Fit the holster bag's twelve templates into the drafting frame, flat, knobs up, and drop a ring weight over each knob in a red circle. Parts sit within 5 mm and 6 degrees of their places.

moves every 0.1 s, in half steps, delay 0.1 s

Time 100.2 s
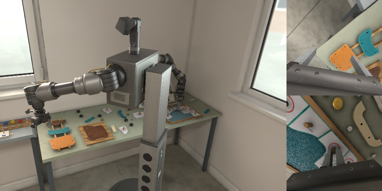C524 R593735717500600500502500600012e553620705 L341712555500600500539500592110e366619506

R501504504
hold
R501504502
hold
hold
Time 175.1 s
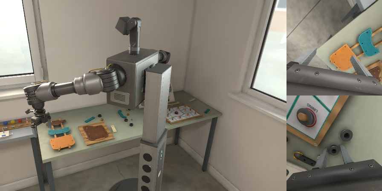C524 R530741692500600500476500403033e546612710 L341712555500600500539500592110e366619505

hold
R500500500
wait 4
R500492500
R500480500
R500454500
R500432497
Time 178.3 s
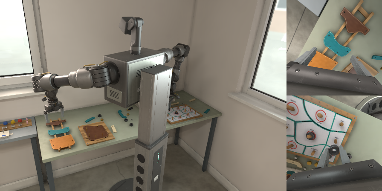C524 R565722679500600500451500413031e583593696 L346712598500600500562500578110e357619544

hold
hold
R498500501 L501500502
hold
hold
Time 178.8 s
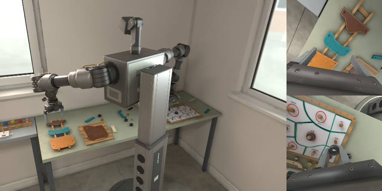C524 R565721679500600500451500413031e583593696 L346712597500600500562500578110e357619543

hold
R503498503
R511500509
R529500528
R549498548
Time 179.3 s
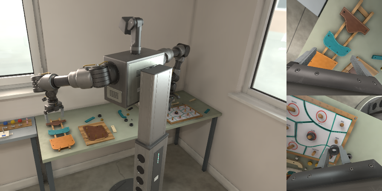C524 R565722680500600500451500413031e583592696 L346712597500600500562500578110e357619543

R571496571
R587494586
R598494600
R603498602
R604504603
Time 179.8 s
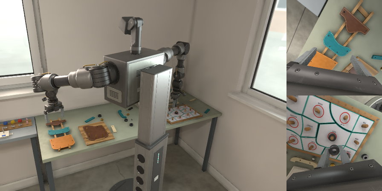C524 R583721697499600500451500413031e582588696 L346712597500600500562500578110e357619543

R603510602
R592512595
R583516585
R560526562
R541534542
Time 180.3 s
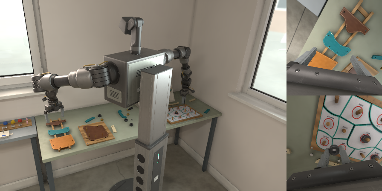C524 R606723721499600499451499413031e584599694 L346711597500600500562500578110e357619543

R521530519
R506518508
R500508503
hold
hold
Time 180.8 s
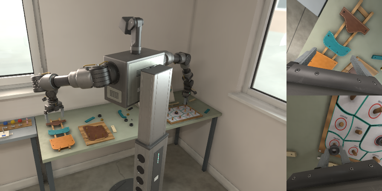C524 R612729727500600500451500413031e586610692 L346712597500600500562500578110e357619543

R502500499
hold
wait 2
R500500497
R502502496
R503504497
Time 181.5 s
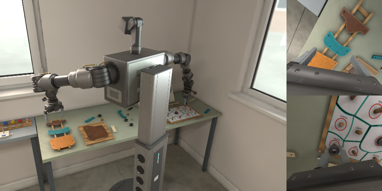C524 R612729727500600500451500413031e586610692 L346712597500600500562500578110e357619543

R502504499
R500508500
R499512498
R499518498
R499522498
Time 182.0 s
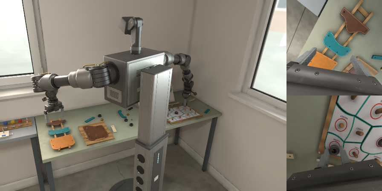C524 R612732726500600500451500413031e586612691 L346712597500600500562500578110e357619543

R500524500
R500524500
R501518502
R500510500
hold
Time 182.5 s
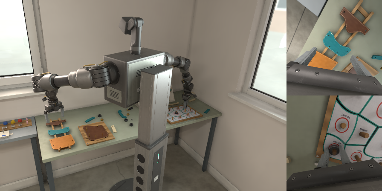C524 R612737726500600500451500413031e585619690 L346712597500600500562500578110e357619543

R500500500
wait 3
R500500500500500500511
R500498500
hold
hold
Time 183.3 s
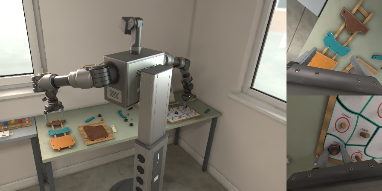C524 R612737727500600500451500413042e585620690 L346712597500600500562500578110e357619543

hold
hold
R500490500
R497478500500498500510
R486452499500492500500
R468432496500484500500
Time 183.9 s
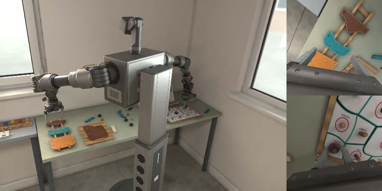C524 R612735727500600500452500413043e586617690 L346712597500600500562500578110e357619543

R435432495500466500500
R404450492500450500500
R376474490500436500500
R361488488500426500500
R354494483498422501500
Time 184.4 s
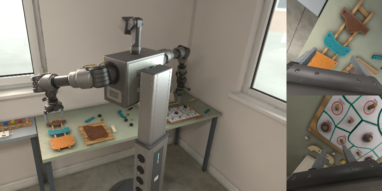C524 R591723725500600501488501401052e583597695 L346712597500600500562500578110e357619543

R355494481498422501500
R351492480500420500500
R351494477500420500500
R353494473500422500500
R353494470500420500500
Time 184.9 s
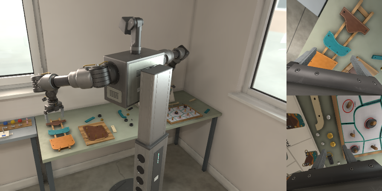C524 R555721720500600501553501415052e582598696 L346712597500600500562500578110e357619543

R355494469500420500500
R355496466499420498500
R355496463499422498500
R356498460500420500500
R357500456500420500500e402580521
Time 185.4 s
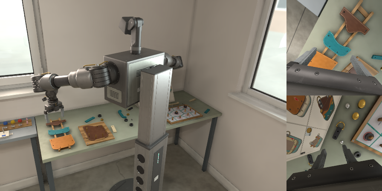C524 R519720712500600500595500467052e574620698 L346711597500600500562500578110e357619543

R360502453500420500500e383554529
R360502453500422500500e370530535
R361502451500422500500e363514533
R361504448500422500500e353500528
R361504445500420500500e345488522
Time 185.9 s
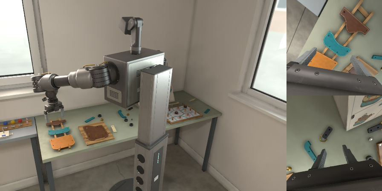C524 R484720700500600500594500535052e545633705 L346712597500600500562500578110e357619543

R364504442500420500500e340476513
R364504440500422500500e338476499
R366504438500422500500e347488481
R368506434500422500500e351488467
R371504432501422502500e356488455
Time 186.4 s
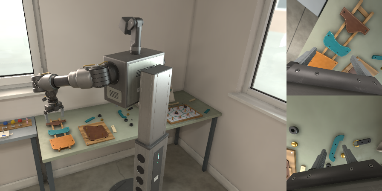C524 R450722686500600500551500586052e506629706 L346712597500600500562500578110e357619543

R371504432501424502500e361488442
R383508434500428500500
R396514439500436500500
R421526454501452502500
R447538469501468502500
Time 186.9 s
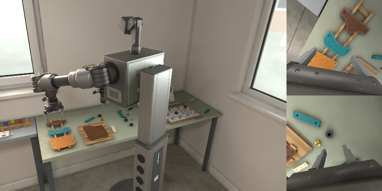C524 R421724670500600500492500600052e474628692 L346712597500600500562500578110e357619543

R477536485
R492524494500494500500
R500510500
R500504500
hold
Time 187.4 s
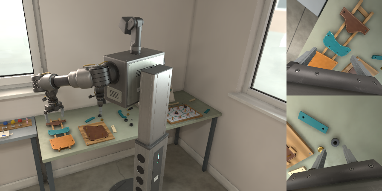C524 R417730667500600500481500598052e466631684 L346712597500600500562500578110e357619543

R500500500
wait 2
R497506503
R493514504
R488524505
R487530506
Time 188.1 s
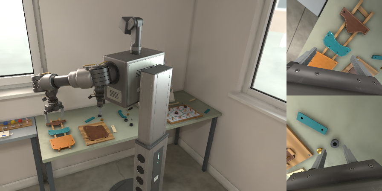C524 R415732667500600500482500598052e465632683 L346712597500600500562500578110e357619543

R491534505
R494534502
R498526501
R500518500
hold
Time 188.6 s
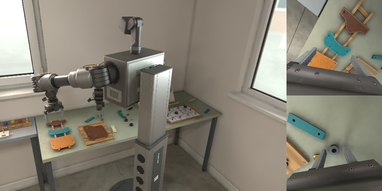C524 R414740668500600500482500598052e463636678 L346712597500600500562500578110e357619543

hold
hold
R500500500500500500460
R500502500500500500460
R500502500500500500460
R500500500500500500460
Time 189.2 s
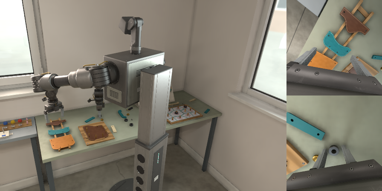C524 R414741668500600500482500598041e463637677 L346712597500600500562500578110e357619543

R500500500500500500467
hold
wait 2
R502490499
R503476500
R508448503
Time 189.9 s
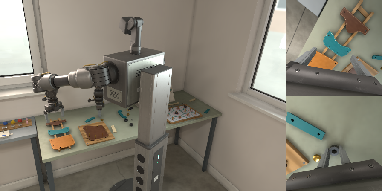C524 R414740668500600500482500598030e463636677 L346712597500600500562500578110e357619543

R521426506
R549420514
R579434522
R607460530
R628480536
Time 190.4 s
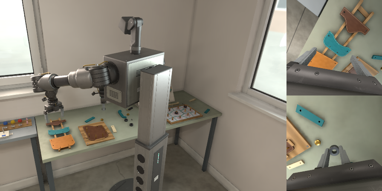C524 R425724671500600501482499598030e472628691 L346712597500600500562500578110e357619543

R642492537
R645494537
R642494537
R642494540
R642494540
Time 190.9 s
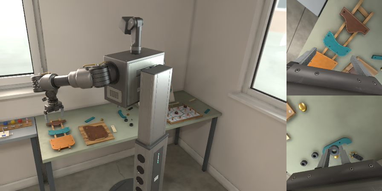C524 R459722681500600501482499598030e502625707 L346712597500600500562500578110e357619543

R643494538e643472523
R642494537e644468511
R640494538e648466500
R640496538e648462489
R640500538e641462477
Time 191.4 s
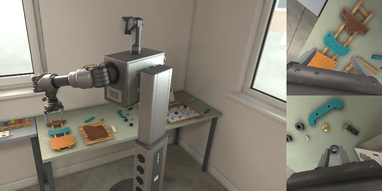C524 R494720690500600500482500598030e538618711 L346712597500600500562500578110e357619543

R643502538e636456468
R643502538
R640502538
R640504538
R640506538
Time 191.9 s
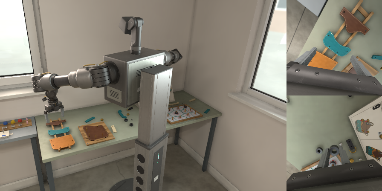C524 R529721700500600500482500598030e570608703 L346712597500600500562500578110e357619543

R642506540
R642506540
R640506538
R640506538
R639506537e527484477 Le500502500
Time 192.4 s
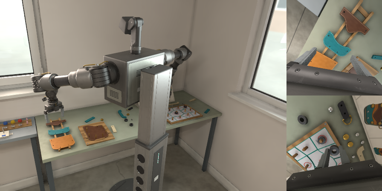C524 R564723709500600500482500598030e586598693 L346712597500600500562500578110e357619543

R631506536
R614508532
R586518524500500500500
R556530516
R525528508
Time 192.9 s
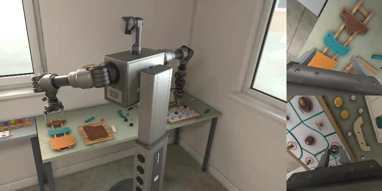C524 R591726717499600500482500598030e589597691 L346711597500600500562500578110e357619543

R510520502
R503508500
hold
R502500499
hold
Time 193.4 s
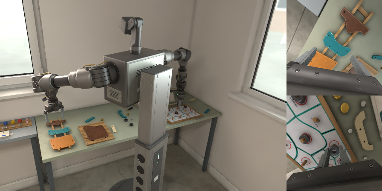C524 R594729717500600500482500598030e586601693 L346712597500600500562500578110e357619543

hold
hold
hold
R496498498
hold
R496502498
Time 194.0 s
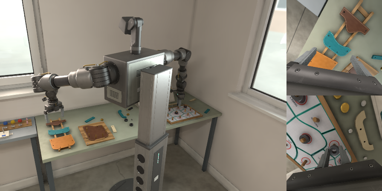C524 R594730717500600500482500598030e586601693 L346712597500600500562500578110e357619543

R499504498
R500508500
R500510500
R500512500
R502512499
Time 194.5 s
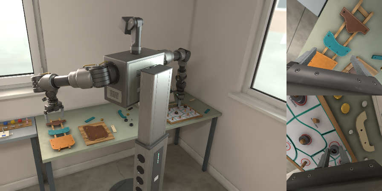C524 R593731717500600500482500598030e585602694 L346712597500600500562500578110e357619543

R500512500
R499512498
R499510498
R500510500
R500512500
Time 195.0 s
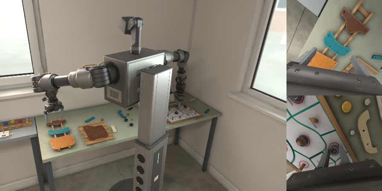C524 R593734717500600500482500598030e582605695 L346712597500600500562500578110e357619543

R502512499
R500510500
R500508500
hold
hold
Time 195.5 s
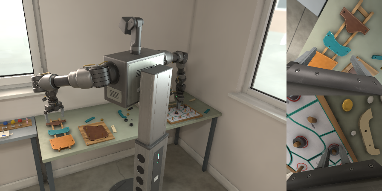C524 R593737717500600500482500598030e581608696 L346712597500600500562500578110e357619543

hold
R500500500500500500512
hold
hold
R500498500
hold
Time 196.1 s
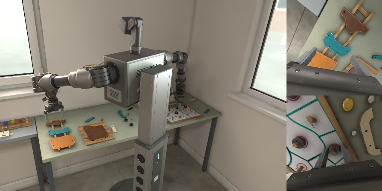C524 R593737717500600500482500598042e580609696 L346712597500600500562500578110e357619543

hold
R499498498
R499490498
R497478497500502500510
R488452492500504500500
R471434485500506500500
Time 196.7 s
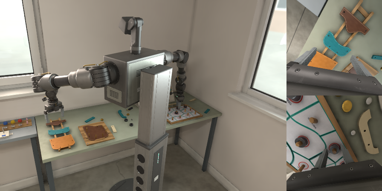C524 R593734717500600500482500598042e582606696 L346712597500600500562500578110e357619543

R443434470500514500500
R416452454500522500500
R390472442500528500500
R376484435498532501500
R369490433498532501500
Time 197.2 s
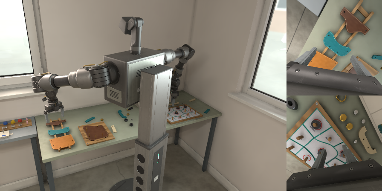C524 R574722707500600501498499600052e590594689 L346712597500600500562500578110e357619543

R367490430498534501500
R368492429500534500500
R369492430500534500500
R369496430500532500500
R368498431498532501500
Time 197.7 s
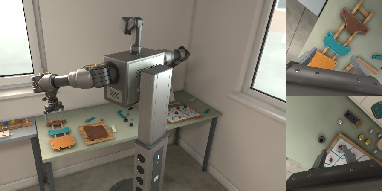C524 R542720690500600501527499596052e583601695 L346712597500600500562500578110e357619543

R367502430498534501500
R368506431499534498500
R368508429499534498500e342578546
R369508430500534500500e327572532
R369508430500534500500e317564517
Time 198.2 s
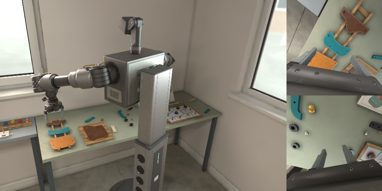C524 R509721673500600500553500585052e555618707 L346712597500600500562500578110e357619543

R371510432500534500500e314556498
R378512434500532500500
R390516442500528500500
R420530455499522498500
R447540472500514500500
